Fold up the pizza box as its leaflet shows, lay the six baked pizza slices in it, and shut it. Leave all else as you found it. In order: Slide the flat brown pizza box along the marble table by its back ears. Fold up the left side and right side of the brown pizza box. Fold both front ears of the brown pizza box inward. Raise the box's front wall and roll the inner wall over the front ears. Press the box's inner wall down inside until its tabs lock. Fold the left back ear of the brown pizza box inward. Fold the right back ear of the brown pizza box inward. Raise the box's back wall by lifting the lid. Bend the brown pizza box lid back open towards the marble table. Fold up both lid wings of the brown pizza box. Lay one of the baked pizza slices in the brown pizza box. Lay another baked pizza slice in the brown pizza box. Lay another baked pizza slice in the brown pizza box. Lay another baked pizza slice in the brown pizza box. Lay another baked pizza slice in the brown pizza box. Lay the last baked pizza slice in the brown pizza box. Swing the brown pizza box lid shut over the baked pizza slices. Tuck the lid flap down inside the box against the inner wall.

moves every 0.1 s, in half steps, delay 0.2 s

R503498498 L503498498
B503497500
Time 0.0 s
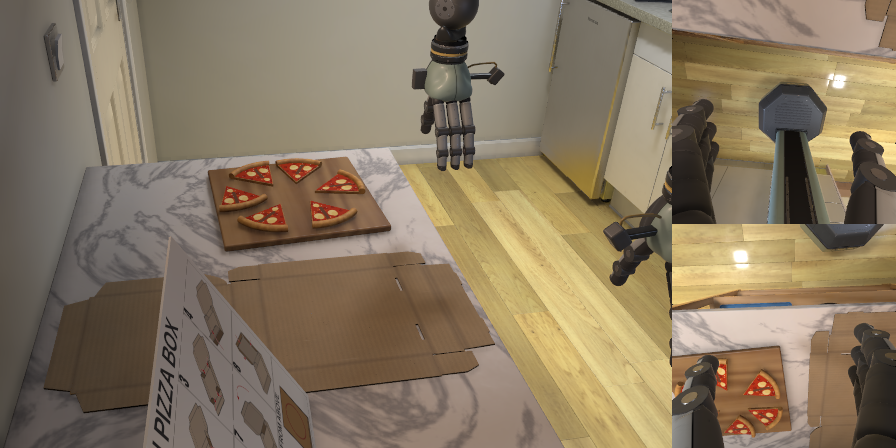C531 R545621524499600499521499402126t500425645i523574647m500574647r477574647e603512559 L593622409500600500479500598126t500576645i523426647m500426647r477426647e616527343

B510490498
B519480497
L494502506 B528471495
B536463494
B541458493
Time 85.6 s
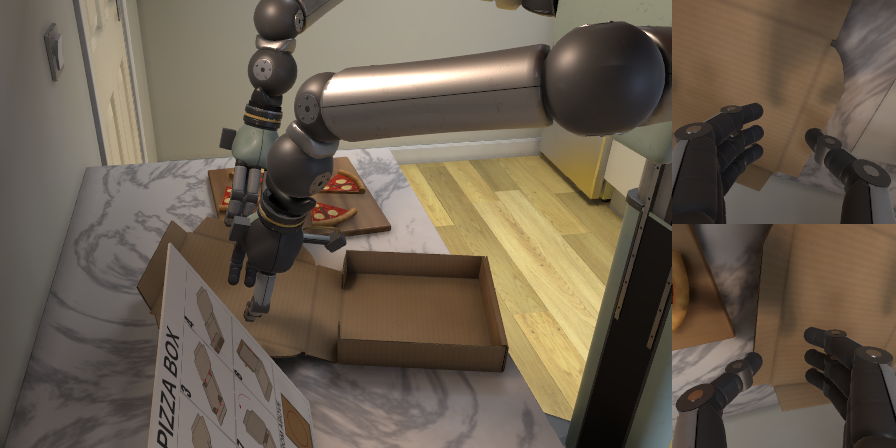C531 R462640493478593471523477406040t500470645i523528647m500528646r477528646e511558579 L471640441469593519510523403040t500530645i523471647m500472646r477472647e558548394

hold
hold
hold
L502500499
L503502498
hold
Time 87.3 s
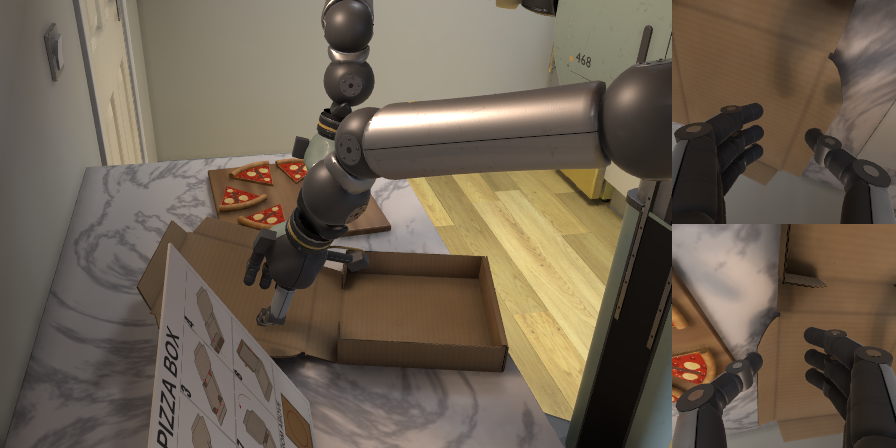C531 R494642490476596485510488401040t500470645i523528647m500528646r477528646e509553571 L477641440459586532501535406040t500530645i523471647m500472646r477472647e568552380

R613506492513516501500e506444376 L523502494512506514500
R597504493510514501500e514460385 L519502497511506512500
R573502494507512500500e520464405 L516502499508504509500
R539502498e514476449 L510500501503502505500
R513500501502502499500e504494485
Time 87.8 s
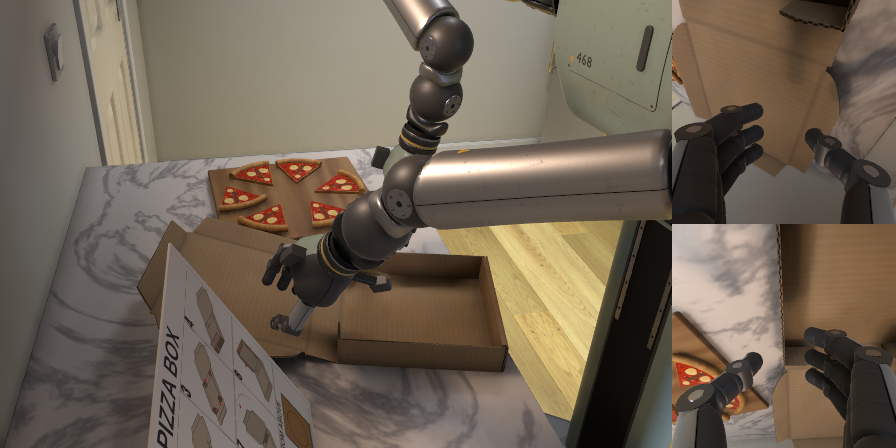C531 R523644488474597499496498400040t500470645i523528647m500528646r477528646e510535540 L483641439450575543490544411040t500530645i523471647m500472646r477472647e578558370

hold
hold
hold
hold
hold
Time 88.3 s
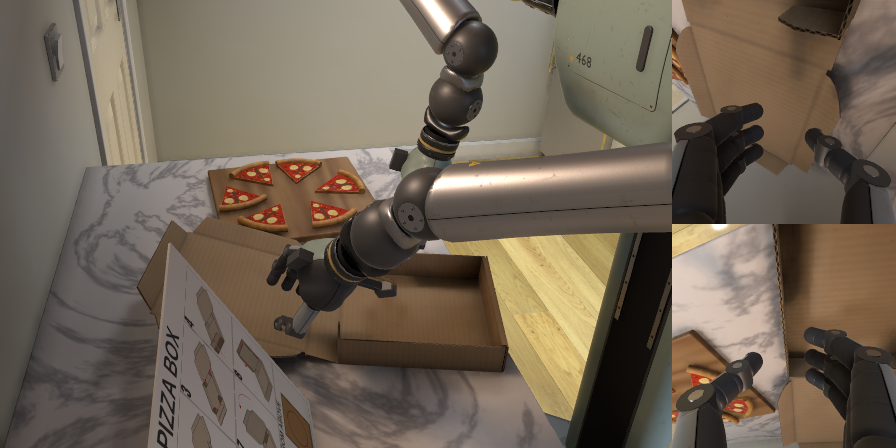C531 R528644487474597502493500400040t500470645i523528647m500528646r477528646e512532533 L483642439449574545488545412040t500530645i523471647m500472646r477472647e580559368

L502496503
hold
hold
hold
hold
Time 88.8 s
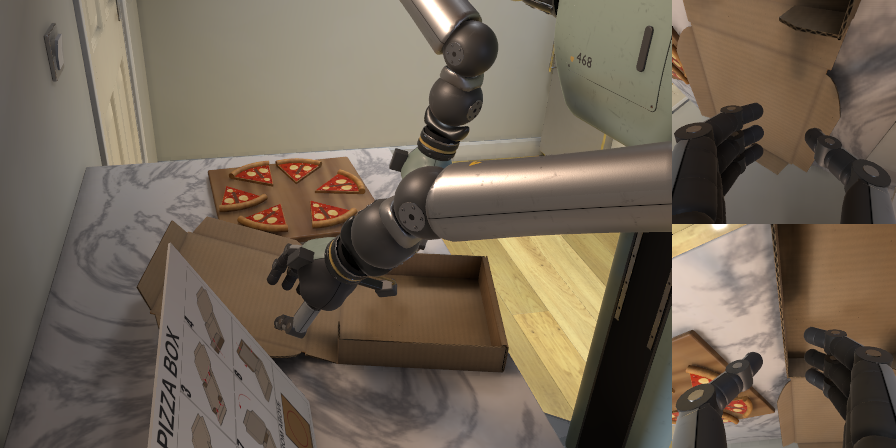C531 R528644487474597502494500400040t500470645i523528647m500528646r477528646e512532533 L484641439449574545488545412040t500530645i523471647m500472646r477472647e580559368

R504516502t500503500i500496500m500497500r500497500
R506534501t500505500i500495500m500496500r500496500
R506542501t500505500i500495500m500496500
R504542499t500505500i500495500m500496500r500496500
R503538501t500505500i500495500m500496500r500496500
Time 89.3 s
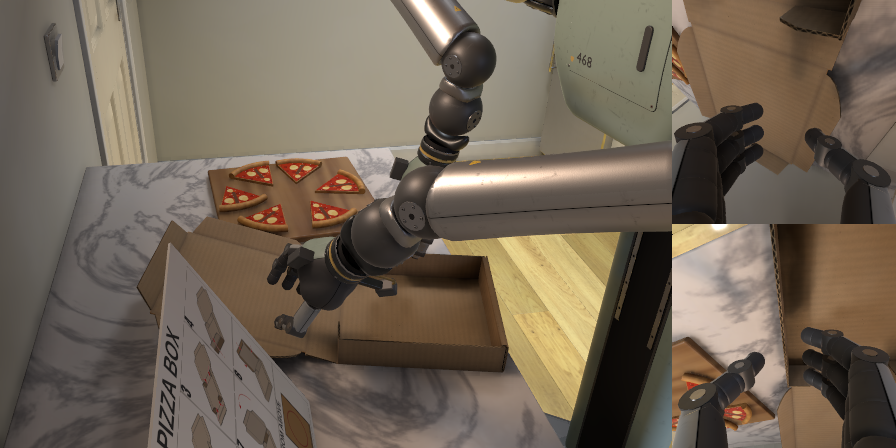C531 R529649487474597502493500400035t500473645i523524647m500525646r477526646e511535532 L484641439449574545488545412040t500530645i523471647m500472646r477472647e580559368

R506532501t500505500i500495500m500496500r500496500
R504520502t500505500i500495500m500496500r500496500
Rt500505500i500495500m500496500r500496500
Rt500505500i500495500m500496500r500496500
Rt500505500i500495500m500496500r500496500
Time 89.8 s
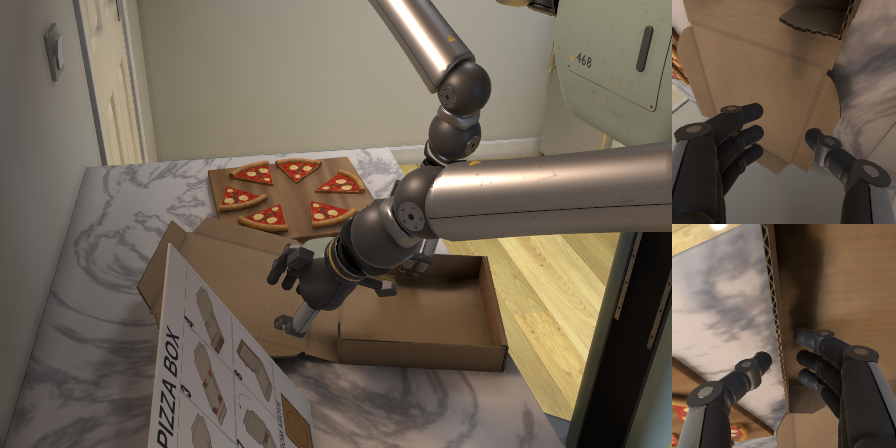C531 R529658487474597502493500400022t500479645i523517647m500519646r477520646e510543529 L484641439449574545488545412040t500530645i523471647m500472646r477472647e580559368

Rt500505500i500495500m500496500r500496500
Rt500505500i500495500m500496500r500496500
Rt500505500i500495500m500496500r500496500
Rt500505500i500494500m500496500r500496500
Rt500505500m500496500r500496500
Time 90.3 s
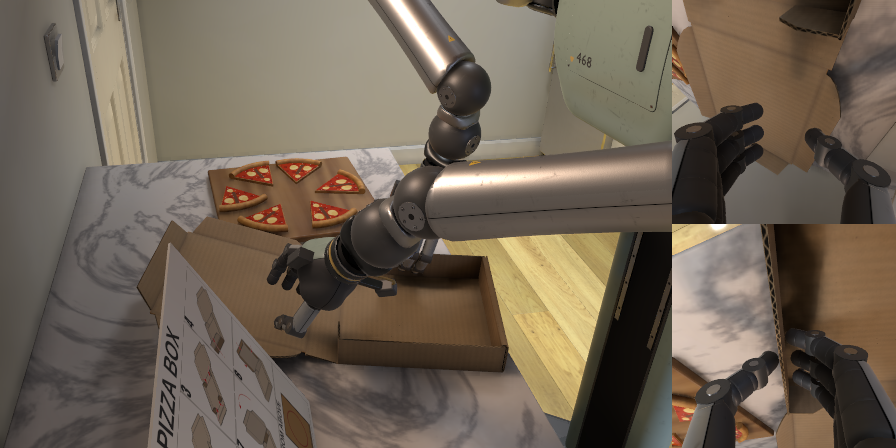C531 R529658487474597502493500400010t500486645i523510647m500514646r477514646e510543529 L484641439449574545488545412040t500530645i523471647m500472646r477472647e580559368

Rt500505500i500499499m500496500r500496500
Rt500499500m500496500r500496500
Rm500495500r500496500
Rm500495500r500496500
Rt500501499m500499500r500498500
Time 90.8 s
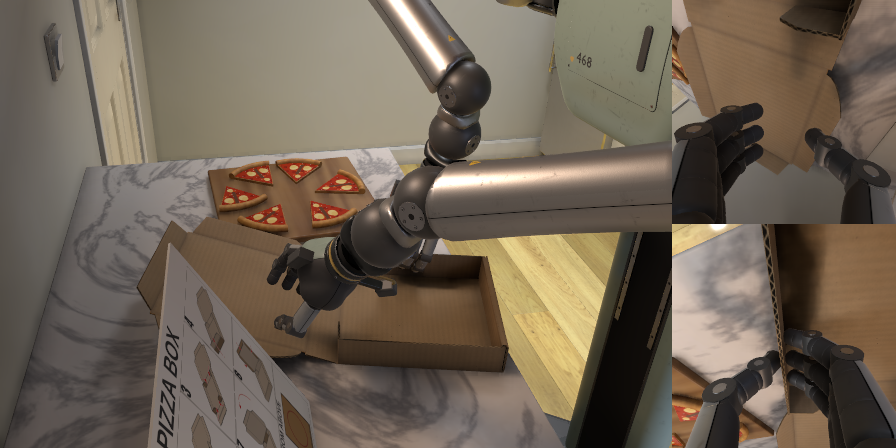C531 R529657487474597502493500400001t500489645i523508647m500508647r477509646e510543529 L484641439449574545488545412040t500530645i523471647m500472646r477472647e580559368

Rt500508497i500497499m500499499r500499499
Rt500514494i500494498m500496497r500497498
R502500503t500517492i500492497m500493496r500494497
R501500504
Rt500514493m500492497r500493497
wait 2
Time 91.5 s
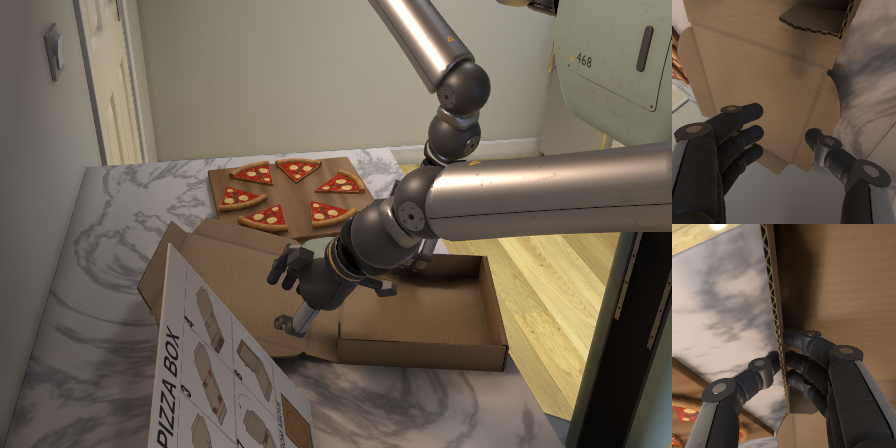C531 R529658487474597502493500400000t500491644i523507646m500507646r477507646e510543529 L484641439449574545488545412040t500530645i523471647m500472646r477472647e580559368

R491496518500494500500e497490524
R479494533500488500500
R471496543500484500500
R469498547500482500500
R467500548500482500500e492508589
R468500546500482500500e495520597
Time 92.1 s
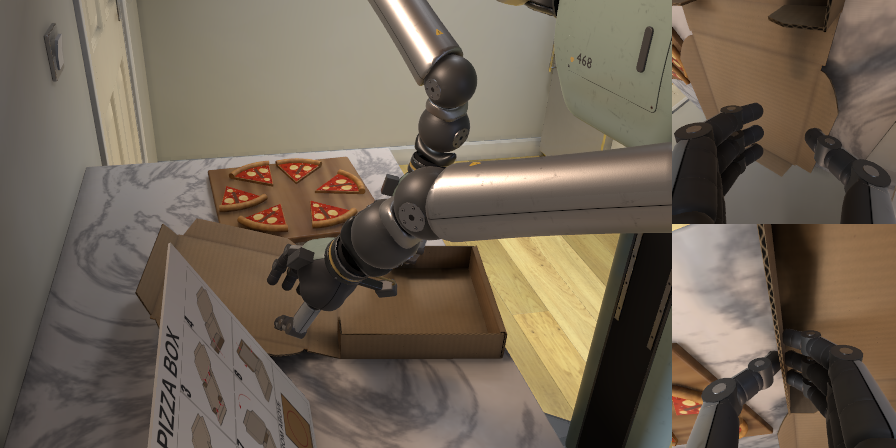C531 R525657493474597500501500400000t500491644i523507646m500507646r477507646e509541538 L484641439449574545488545412040t500530645i523471647m500472646r477472647e580559368

R473502539500484500500e499520585
R478502532500488500500e502520568
R488502518500492500500
hold
hold
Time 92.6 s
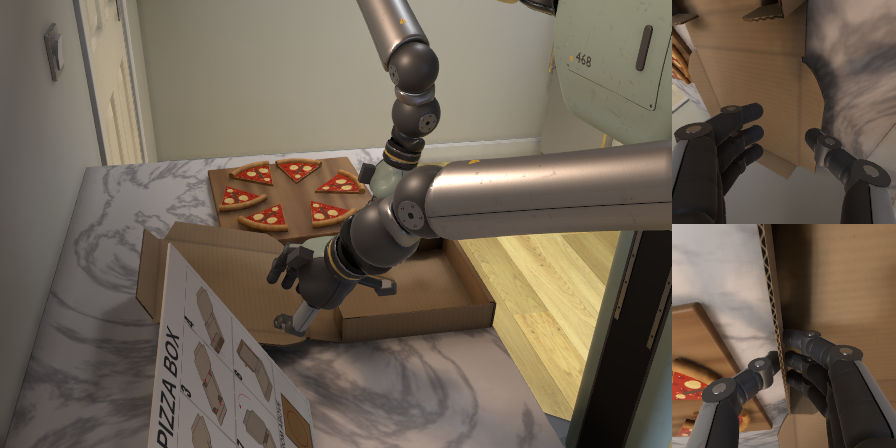C531 R516658504475597496516500401000t500491644i523507646m500507646r477507646e508545560 L484641439449574545488545412040t500530645i523471647m500472646r477472647e580559368

hold
Rt500510495i500494497m500494497r500495498
Rt500504498i500498499m500498499r500498499
R501500502t500499500i500501500m500501500r500501500
hold
Rt500499500i500501500m500501500r500501500
Ri500501500m500501500r500501500
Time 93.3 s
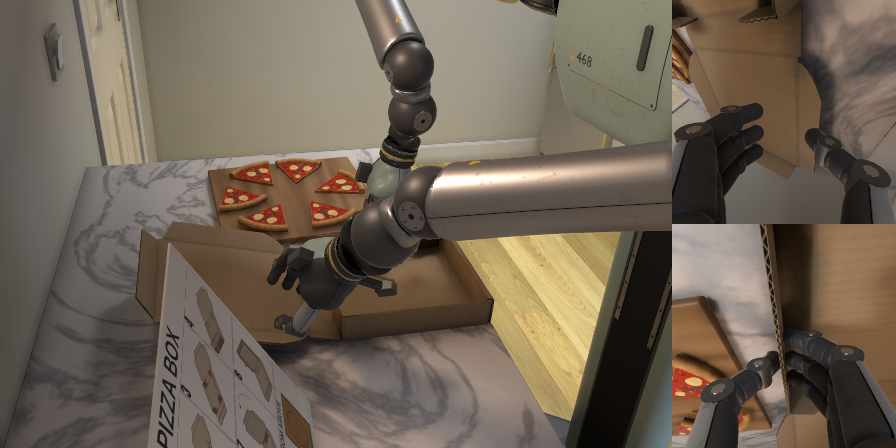C531 R516658504475597495518500402001t500490645i523508646m500508646r477508646e508545563 L484641439449574545488545412040t500530645i523471647m500472646r477472647e580559369

Rt500497500i500503500m500503500r500503500
Rt500492500i500507500m500508500r500507500
Rt500490500i500510500m500510500r500510500
Rt500488500i500512500m500512500r500512500
Rt500488500i500512500m500512500r500512500
Rt500490500i500510500m500510500r500510500
Rm500506500
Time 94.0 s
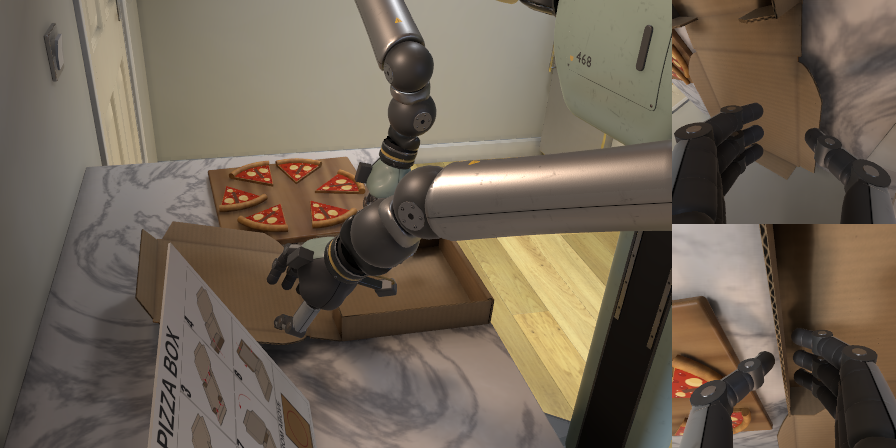C531 R516658504475597496518500402020t500480645i523518646m500518646r477518646e508546562 L484641439449574545488545412040t500530645i523471647m500472646r477472647e580559368

hold
hold
R503498501
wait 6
R503494501
R500466500
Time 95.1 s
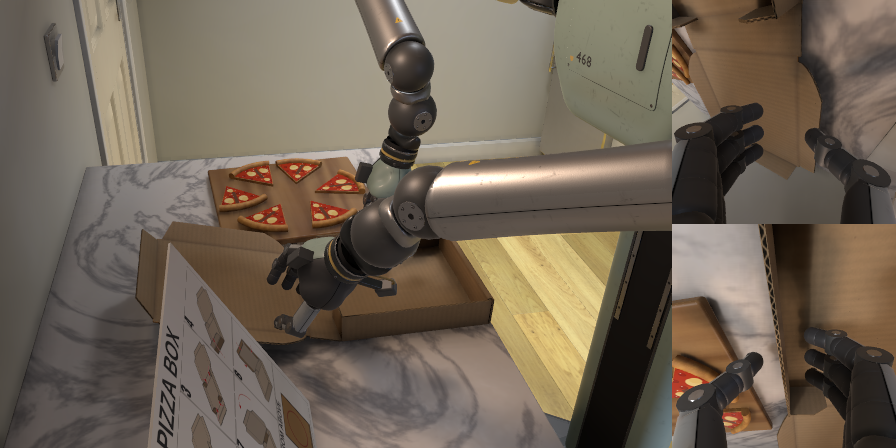C531 R516658504475597496518500402040t500470645i523528646m500528647r477528646e508545562 L484641439449574545488545412040t500530645i523471647m500472646r477472647e580559368

R493438500498500501500 L503502501
R460440498489496505500 L506522501
R426460494481492508500 L506544501500498500500
R402480494476490511500e527514595 L506558501497496499500
R392490493475490512500e530524591 L503558501
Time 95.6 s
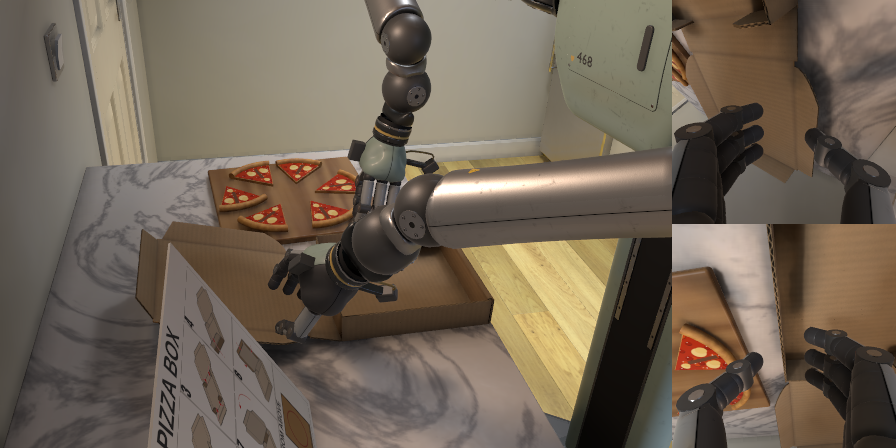C531 R510647503473596490520495402040t500470645i523528646m500528647r477528646e510540569 L484645439449574545488545412040t500530645i523471647m500472646r477472647e580560369

R392496493473490513500e529534579 L493546504496498501500
R395498494473490513500e526536564 L483528507496496501500
R397502494474490515500e519532543 L475508509494496499500
R407510495477490513500e512538528 L471496510
R433532494484494508500e501556512 L480492506497498499500
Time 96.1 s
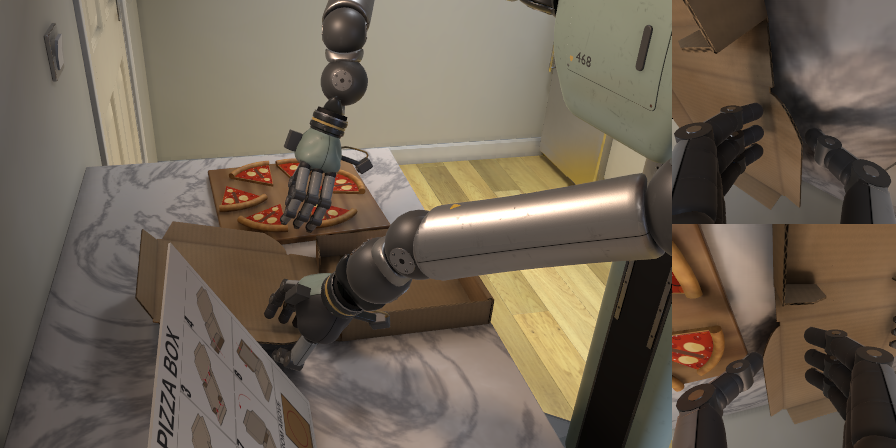C531 R480645501464587465530476408040t500470645i523528646m500528647r477528646e518546591 L482657440448575541491543410040t500530645i523471647m500472646r477472647e576567372

R461554492492498506500
R487552484494498502500
R501532476493496500500
R505514482
R506504494
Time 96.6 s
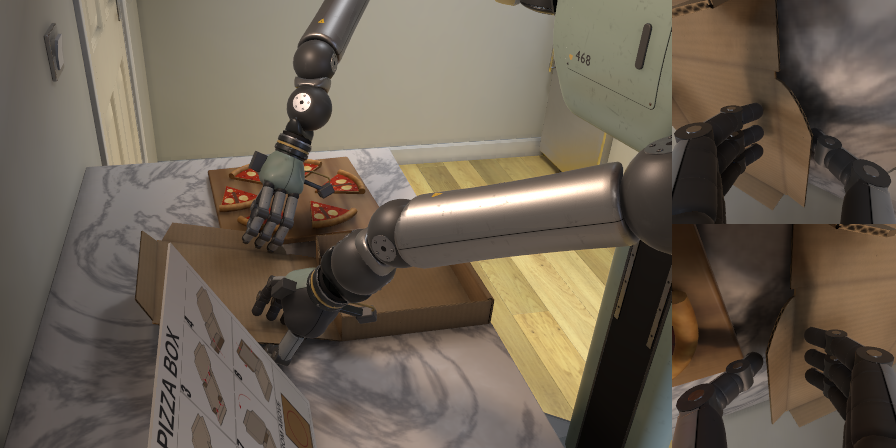C531 R467655498462581455535467412040t500470645i523528646m500528647r477528646e518557593 L478656441448576539493541409040t500530645i523471647m500472646r477472647e573566375

hold
hold
hold
hold
R502498496 L502500499
hold
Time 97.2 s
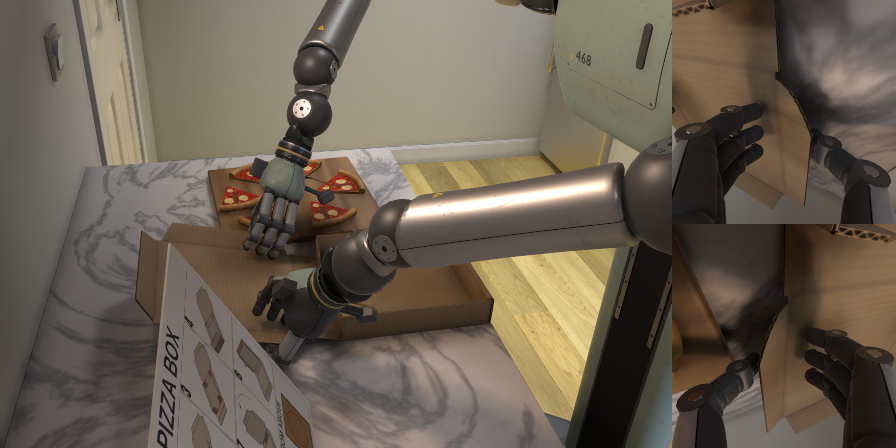C531 R467656497462580453536466413040t500470645i523528646m500528647r477528646e517559592 L478656441448576539493541409040t500530645i523471647m500472646r477472647e573566375

hold
hold
R501500497503502501500 L499500506493496500500
R499504496506504501500 L496502512484492498500
R498508494507504503500 L496502515482490498500
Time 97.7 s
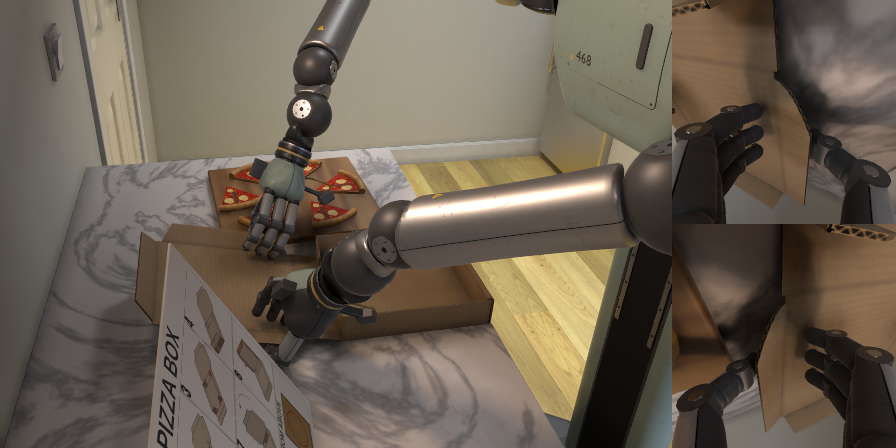C531 R467656496462580453536466413040t500470645i523528646m500528647r477528646e517559592 L478656441448577538493540409040t500530645i523471647m500472646r477472647e573566375

R499510491509506503500 L496506515481488496500
R499512488514508503500 L494512513481488496500
R500516486518510502500 L493514512481488496500t500497499e460492548
R501512487519510504500t500505499i500498500m500498500r500499500 L497512509479488497500t500495499
R501504487519510504500t500510498i500497500m500496499r500497500 L496506512479488497500
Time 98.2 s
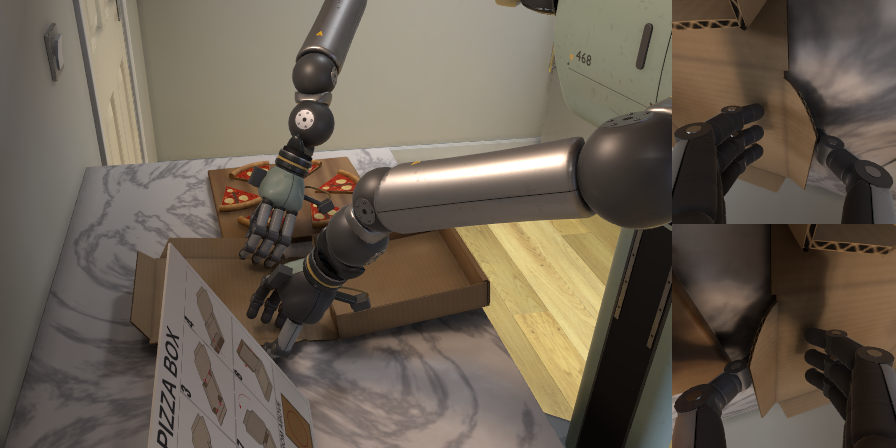C531 R466659495458583463531475408042t500468645i523528646m500528647r477528646e514559585 L476659444448583520503525403043t500533646i523473646m500472646r477472647e565564383

R501500487519512504500t500514497i500496500m500494499r500495500 L497500514480488499500t500493498
R501498487519510504500r500496499 L497500514482490498500t500492498
R501500490512506504500t500509498i500499501m500499500r500499500e487492451 L498500511487494499500t500490498i500498502
R501500494507504503500t500506498i500501501m500501500r500501500
Rt500504499i500502502m500503501r500503501 Lt500489498
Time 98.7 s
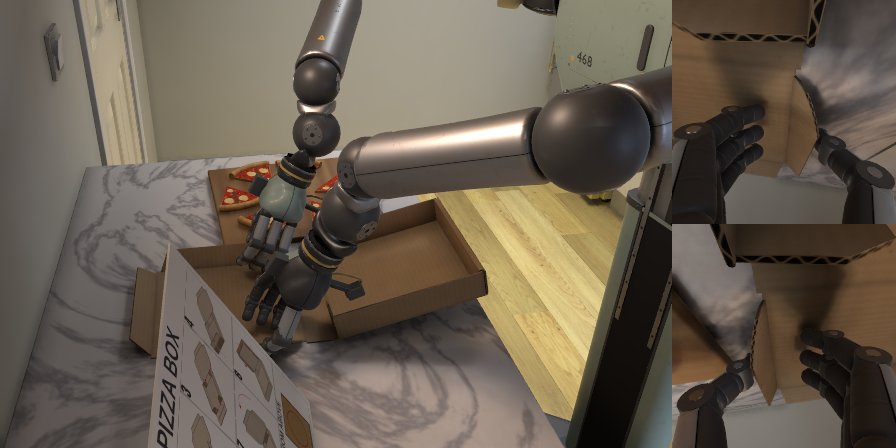C531 R466660492454587480524491403035t500470645i523524644m500523646r477524646e509558572 L475659446450586502513509401044t500535646i523474645m500472646r477472647e557562394

Rt500503499i500503502 L501504504t500488497i500496503
Rt500503499m500503500r500503500 Lt500488497
R502502496t500503499i500504502m500502500r500502500 Lt500488497i500496503
Rt500503499 Lt500488497
Rt500505499i500504502
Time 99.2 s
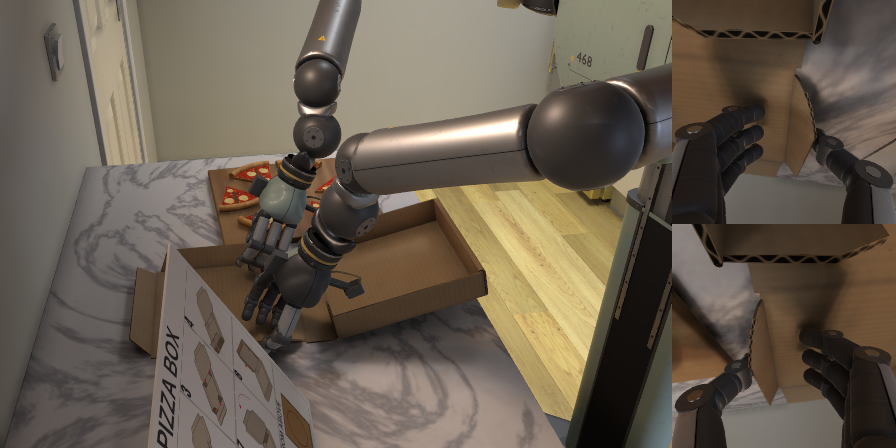C531 R466660492454587482522492403040t500468645i523523644m500526646r477527646e509557569 L475659445450586501513509401041t500532645i523473646m500472646r477472647e557562395

Rt500508499i500502502m500498500r500498500 Li500496502
Rt500510498
Lt500491498
Rt500508499
Rt500506499i500503502m500501500r500501500
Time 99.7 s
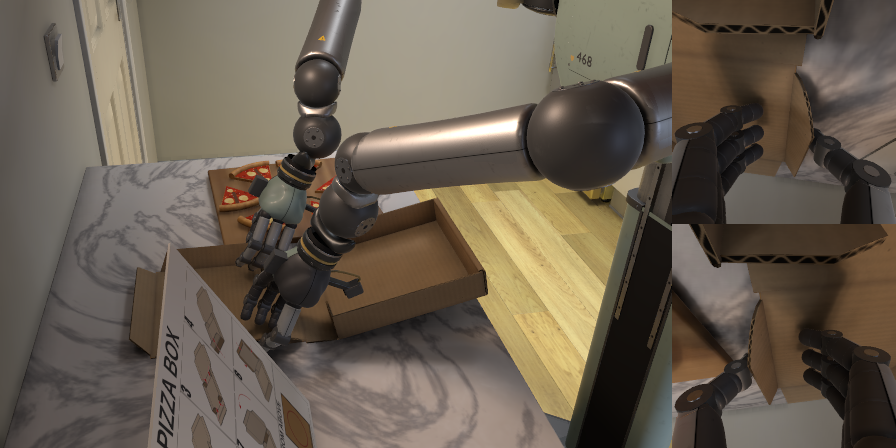C531 R466660492454587482522492403039t500468645i523523645m500525646r477526646e508557569 L475659445449586501514509401039t500529644i523471647m500472646r477472647e557562395

Rt500505499i500504502 L503506508t500492498i500498501
R499498491507502503500t500504499m500502500r500502500 L498504518494500499500
R497492488511506505500t500503499 L492502527t500493499
R497492488511508505500i500505502 L494510523506506501500i500497501
R500492486509506503500t500507499i500505502 L502518513517510503500
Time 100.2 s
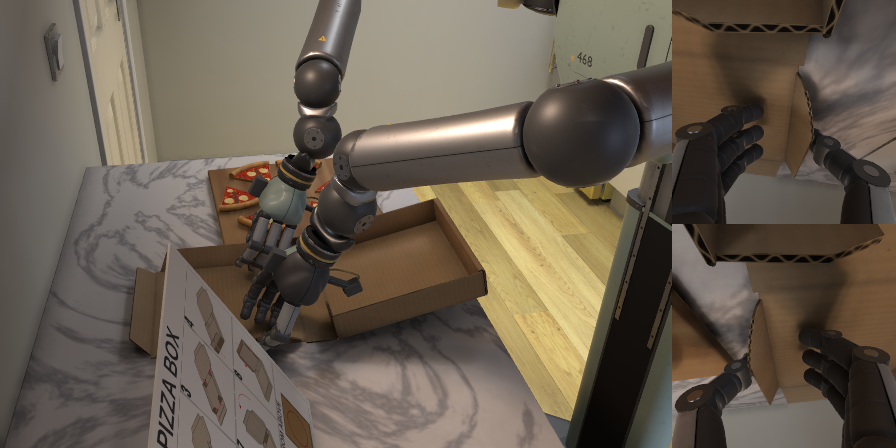C531 R465660492453587485521495402041t500467646i523522645m500526646r477527646e508556567 L474659446450586499514507401038t500529644i523473647m500472646r477472647e556562396

R506492469506502498500t500512498i500503501m500498500r500498500 L507518507514508503500
R509494453501498494500t500518496i500500501m500495499r500495499 Li500493502
R510498454485492488500t500523494i500496499m500493498r500493498 Li500493502
R511502466469484482500t500524494 Li500492502
R511504481464482483500t500519496i500498500m500498500r500498500 Lt500493499i500492503
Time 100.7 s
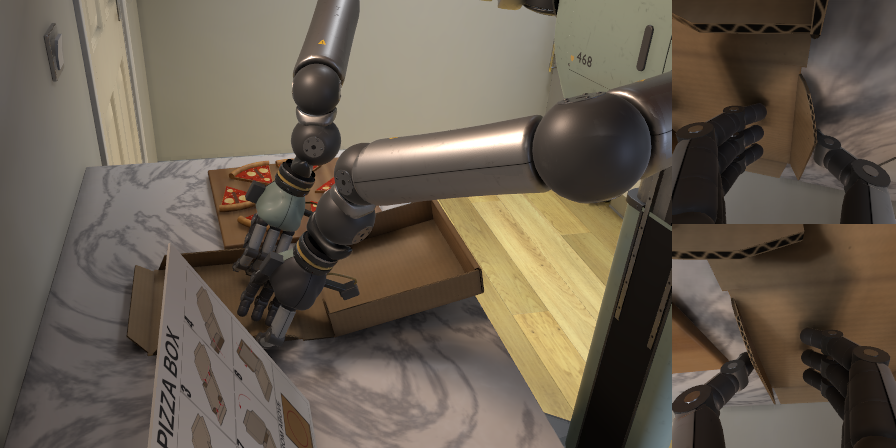C531 R466659487455589490519498402042t500464646i523524646m500524646r477525646e507556558 L473659448448585508510516402039t500529645i523475646m500472646r477472647e558564393

R509512489466482485500t500502500i500507502m500508502r500506502 Li500491503
R505516497469486487500m500508502r500507502
R504512499482492491500t500491503i500506501 Lt500494498i500490503
R500502500508502502500t500491503 L500500500500500500500
Rt500491503 Li500490503
